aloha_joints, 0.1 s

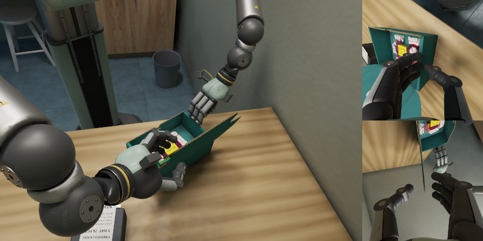R joints 91 26 -108 48 -46 67 -35, 680 -99 1073, -13 84 -52, -96 1 27, 37, tips 0 -28 144, 23 26 147, 0 27 146, -23 27 146. L joints 72 49 -93 92 -51 13 42, 532 147 890, -1 -56 -83, 0 83 -56, 6, tips 0 12 145, 23 -11 146, 0 -11 146, -23 -11 147. Torso joints 805. Base. Camera 868 -277 1515, -44 45 -77, 63 77 9
[1.252, 0.857, -1.620, 1.613, -0.898, 0.233, 0.725, 0.05, 0.000, 0.012, 0.145, 0.023, -0.011, 0.146, 0.000, -0.011, 0.146, -0.023, -0.011, 0.147, 1.586, 0.461, -1.880, 0.835, -0.810, 1.168, -0.619, 0.30, 0.000, -0.028, 0.144, 0.023, 0.026, 0.147, 0.000, 0.027, 0.146, -0.023, 0.027, 0.146, 0.805, 0.000, 0.000, 0.000]

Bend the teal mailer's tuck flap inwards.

[1.235, 0.848, -1.623, 1.598, -0.882, 0.224, 0.714, 0.05, 0.000, 0.013, 0.145, 0.023, -0.010, 0.146, 0.000, -0.011, 0.146, -0.023, -0.011, 0.147, 1.556, 0.465, -1.826, 0.883, -0.809, 1.097, -0.606, 0.24, 0.000, -0.025, 0.144, 0.023, 0.021, 0.146, 0.000, 0.023, 0.146, -0.023, 0.023, 0.146, 0.805, 0.000, 0.000, 0.000]
